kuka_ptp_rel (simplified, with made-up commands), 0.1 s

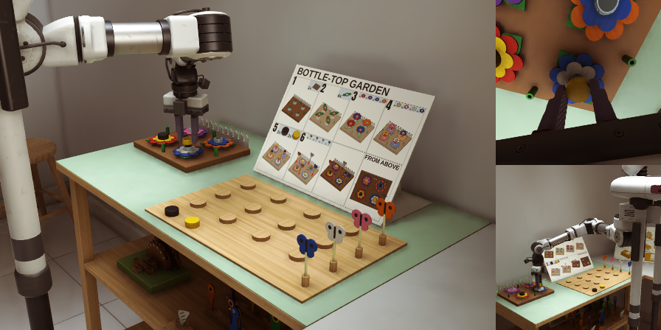R joints 36 90 -107 94 -92 73 -140, 765 89 69, 2 -1 -100, 32 -95 2, 30. Torso joints 679. Base. Camera -360 -993 601, 73 57 -37, 61 -79 0

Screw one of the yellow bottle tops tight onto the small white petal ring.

PTP_REL {A1 0.03, A2 -0.07, A3 -0.11, A4 0.21, A5 -0.14, A6 -0.09, A7 0.21}
GRIP(27.1)
